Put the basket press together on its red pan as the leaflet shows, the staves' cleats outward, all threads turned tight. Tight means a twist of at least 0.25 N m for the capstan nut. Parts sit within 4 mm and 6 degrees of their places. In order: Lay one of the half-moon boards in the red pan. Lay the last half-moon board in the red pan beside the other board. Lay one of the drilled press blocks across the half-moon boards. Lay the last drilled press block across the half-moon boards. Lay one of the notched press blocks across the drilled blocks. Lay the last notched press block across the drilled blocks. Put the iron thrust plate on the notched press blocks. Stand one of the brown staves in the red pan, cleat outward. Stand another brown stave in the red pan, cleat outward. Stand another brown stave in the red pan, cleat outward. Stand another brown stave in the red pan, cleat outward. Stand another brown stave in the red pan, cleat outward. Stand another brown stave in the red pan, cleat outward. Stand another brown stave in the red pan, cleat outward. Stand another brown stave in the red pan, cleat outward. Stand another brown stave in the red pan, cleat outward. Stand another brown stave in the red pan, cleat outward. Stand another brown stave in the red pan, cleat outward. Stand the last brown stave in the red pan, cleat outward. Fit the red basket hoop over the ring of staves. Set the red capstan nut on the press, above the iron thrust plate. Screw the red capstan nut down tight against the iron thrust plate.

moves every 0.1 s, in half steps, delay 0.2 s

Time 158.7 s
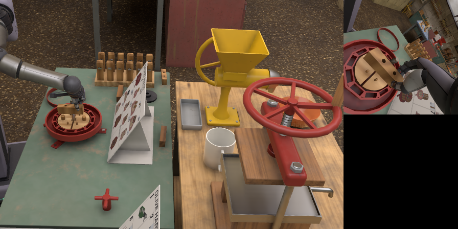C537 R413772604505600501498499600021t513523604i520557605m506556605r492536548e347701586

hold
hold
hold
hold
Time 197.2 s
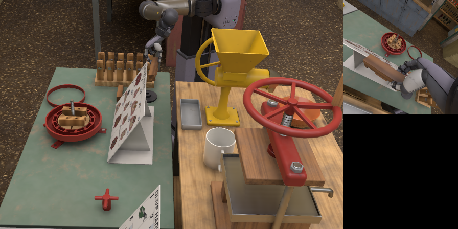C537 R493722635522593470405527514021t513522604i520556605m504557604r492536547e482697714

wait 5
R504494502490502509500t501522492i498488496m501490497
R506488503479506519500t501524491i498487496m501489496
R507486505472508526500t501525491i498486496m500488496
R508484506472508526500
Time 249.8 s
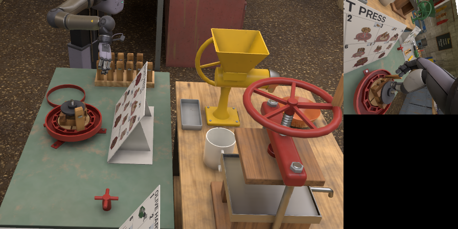C537 R440737638475596492524498403022t513522604i520557605m505557605r492534555e376706693

R558542664503512500500
R555544664503512500500
R553544665504512502500
R551544665504512502500
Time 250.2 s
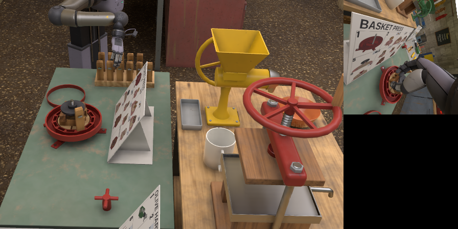C537 R450743664475597493517498401023t513521604i520557605m506558605r492534555e381699690

R549542666504510502500
R548538668504510502500
R548534671504510502500e679432512
R547528673504508502500e684454527
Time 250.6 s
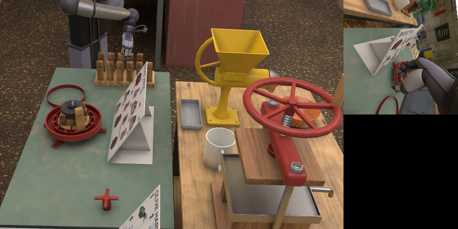C537 R459749690475597495511498401024t513521604i520557605m506558605r492534555e402681687

R546524675504508502500e688468548
R543522675e686470574
R539530665503506500500
R534544650504506502500
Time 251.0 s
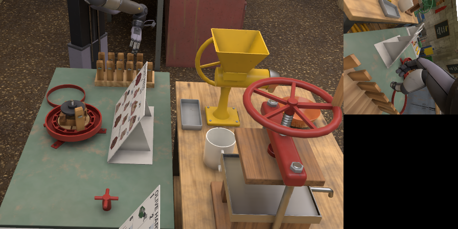C537 R467752716475597497507498400024t513521604i520557605m506558605r492534555e432674693

R521566609
R510580564e579554542
R502566528
hold
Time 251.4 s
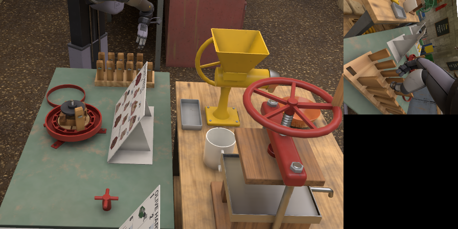C537 R472761736474597498504499400024t513521604i520557605m506558605r492534555e454677705

hold
hold
hold
hold
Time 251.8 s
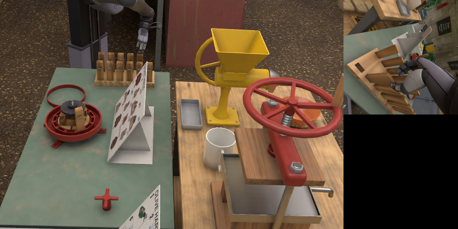C537 R472766737474597499504500400024t513521604i520557605m506558605r492534555e456680706

hold
hold
hold
R500500500
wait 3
R499514501t500502500i500498500m500498500
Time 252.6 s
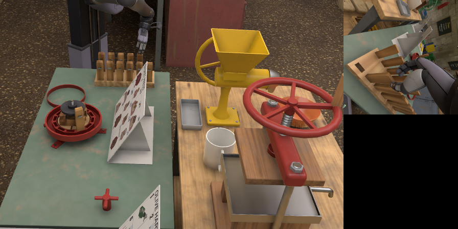C537 R472766737474597499504500400024t513521604i520557605m506558605r492534555e456680706

R499530501i501500500m500499500
R499542501t500502500i500498500m500497500
R499542501i500500501m500499500
R499530501499500499500t500501500i500499500r500500499
Rm500499500r500500501
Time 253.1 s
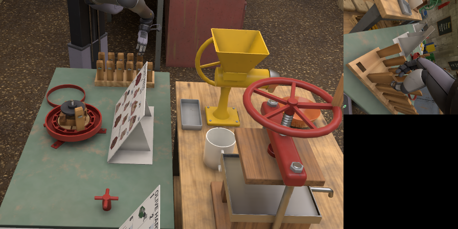C537 R472771736474597499504500400020t513523604i520556605m506556605r492534555e458683707

Rt500501500m500498500r500500499
Ri500499500m500499500r500500501
Rr500500499
Rt500504500i500496500m500495500r500500501
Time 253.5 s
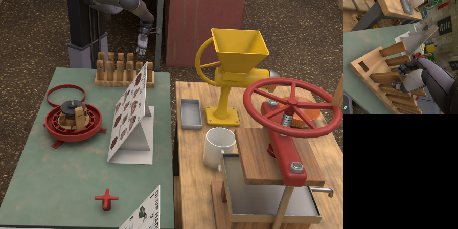C537 R472774737474597499504500400018t513524604i520555605m505554605r492534555e459685708

Ri500495500
Rm500495500
Rt499504500i500495500m500494500
Rt499499500i500495500m500499500
Ri500495500
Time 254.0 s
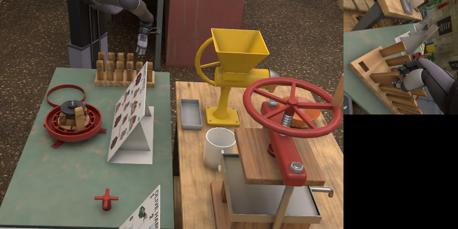C537 R472774737474597499504500400011t513527604i520551605m506550606r492534556e459685708

Rt500503499i500500499m500497498r500500499
Rm500497499
Rt501505499r500500498
hold
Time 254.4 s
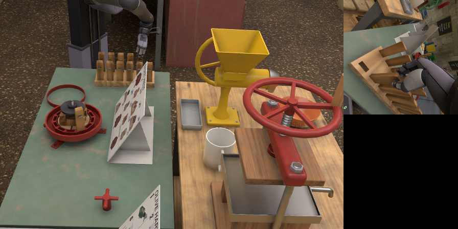C537 R472774737474597499504500400010t512526605i520548605m506548605r492534555e459685708

hold
R501460501i499499500e485478489
R501420501e471452486
R500376497e451424482
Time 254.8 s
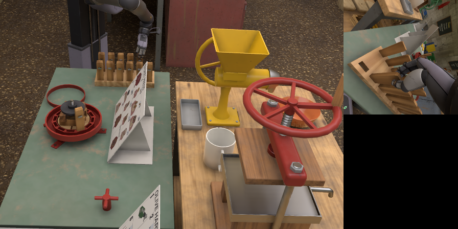C537 R472774737474597499504500400009t513527604i520549605m506548606r492534554e459684707

R496354490e437394493
R489350467e410382490
R481360441e382386483
R473382408e356426461
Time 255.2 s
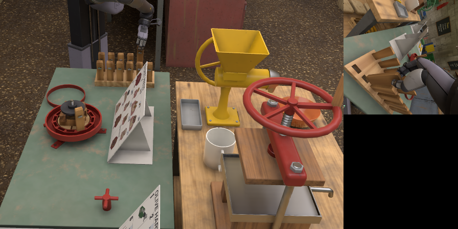C537 R472755735475597499504500400009t513527604i520549605m506548606r492534554e449669705

R466404382e340478440
R459428364500494503500e332520432
R457448355499486501500e327550436
R451464352499476501500e321578447
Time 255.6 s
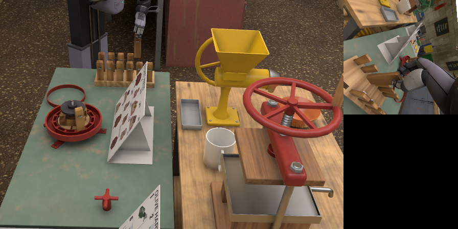C537 R468735720475597499504500400009t513527604i520549605m506548606r492534554e424661697

R447476350499464501500t499503500i500499500r500500499
R446486357499454501500
R447496365497444500500
R446508370497436500500e364734526
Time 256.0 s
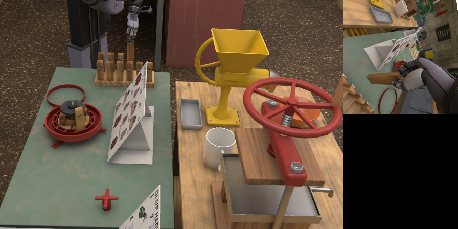C537 R460729695475597496519501402009t513526605i520550605m506548606r492534553e394677690

R442516366497430500500e391722556
R432518354496432501500e410674574
R425518347494434503500e433624572
R428518344494440503500e457574553
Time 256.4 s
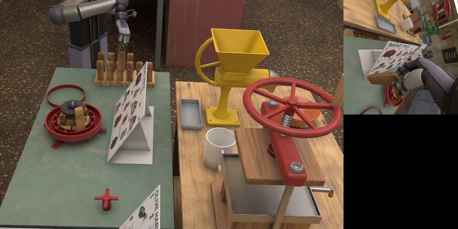C537 R451730673479597489553501415009t513526605i520549605m506548606r492534553e374712696

R433520344496448501500e479538530
R438520343496458501500e495510507
R443518343496468498500
R446518343496476498500
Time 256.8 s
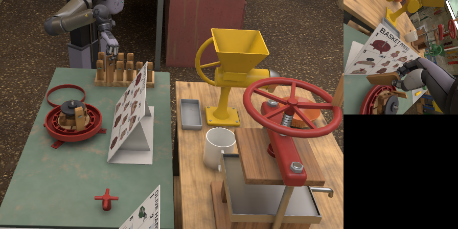C537 R440733648483597481578501437009t513526605i520549605m506548606r492534553e369721702

R449518343497484500500
R452520346497488500500
R454520352499492501500
R459520378497494500500
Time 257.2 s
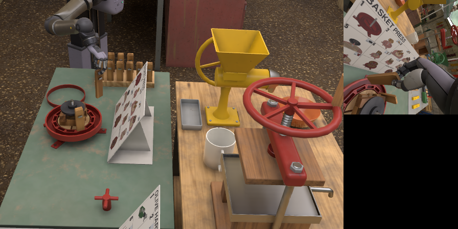C537 R432736626487597479585500448009t513526605i520549605m506548606r492534553e371717699

R466520409
R476512447
hold
R495498491496502501500
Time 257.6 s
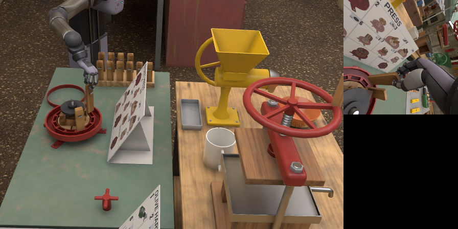C537 R425742604488597479588500453009t513526605i520549605m506548606r492534553e381699690

hold
hold
hold
hold
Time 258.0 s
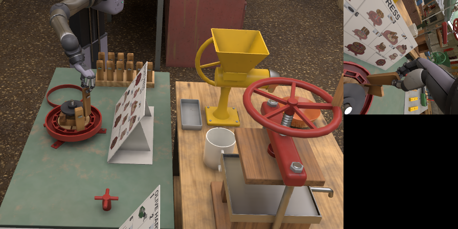C537 R424742602488597477588500452009t513526605i520549605m506548606r492534553e382698690

hold
hold
hold
R501496504
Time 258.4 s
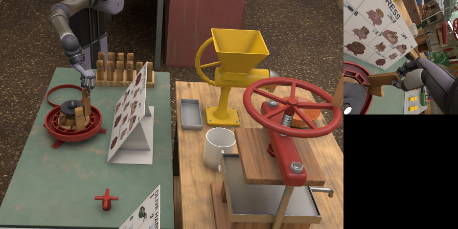C537 R424742602488597477588500452009t513526605i520549605m506548606r492534553e382698690

hold
hold
R501498504
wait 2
R498530507503490497500
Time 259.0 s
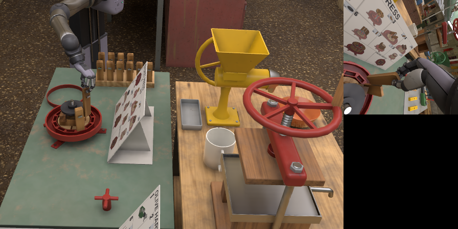C537 R424742602488597477588500452009t513526605i520549605m506548606r492534553e382698690

R497560508506482495500
R495580507
R497576503
R499552501500498500500
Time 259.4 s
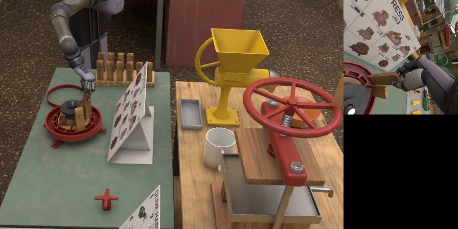C537 R424750602491597479591499458009t513526605i520549605m506548606r492534553e384696689

R500526503
R500510503
R500506506
R500508506
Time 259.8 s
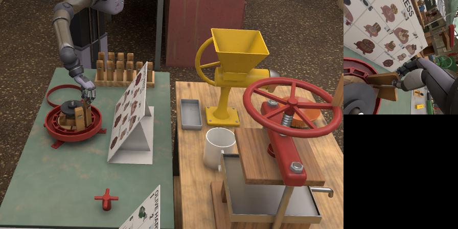C537 R424757602491597479591500459009t513526605i520549605m506548606r492534553e387696688

R501510504
R501512504
R501510504
R501506504
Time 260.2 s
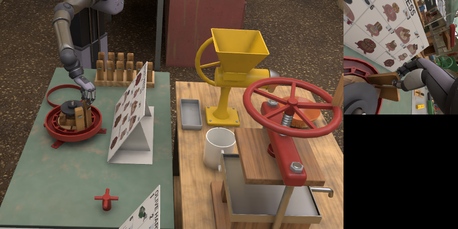C537 R423759602491597479591499459009t513526605i520549605m506548606r492534553e387696688

hold
hold
hold
R500508503
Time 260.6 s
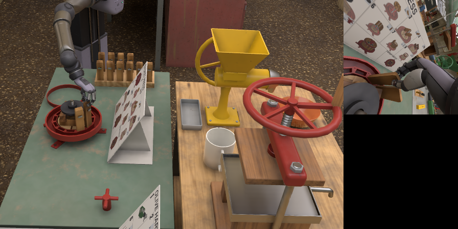C537 R424760602491597479591499459009t513526605i520549605m506548606r492534553e388696688

R500520503
R500520503
Rt501503499
Rt500501500i500499500m500499500
Rt500499500i500501500m500501500
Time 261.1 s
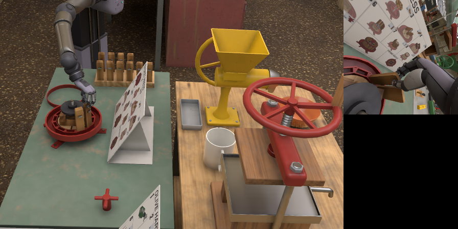C537 R423763602491597479591500459009t513526605i520549605m506548606r492534553e389697687

Rt500498500i500503500m500502500
Rt500497500i500504500m500504500
Rt500495500i500505500m500505500
Ri500505500m500507500r500500501
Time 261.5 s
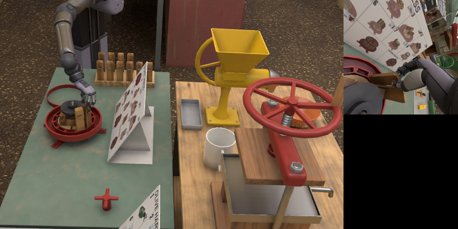C537 R423763602491597479591499459013t513525605i520552605m506550606r492534553e389697687

Rt500498500r500500502
Rt500500499
hold
Rr500500501
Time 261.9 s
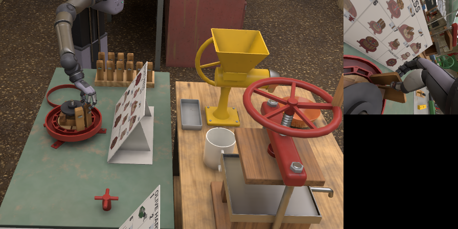C537 R423763602491597479591499459022t512521605i520556605m506556606r492534554e389697687

hold
hold
R501456504
R503416506500498500500
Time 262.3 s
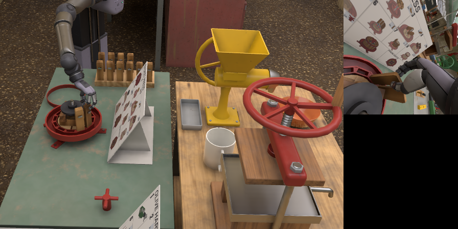C537 R423763602491597479591499459022t513522604i520557605m506557606r492534555e389697687

R510382520501492499500
R518380538504486499500
R535410571507472499500e450546519
R551446603510456499500e456558524
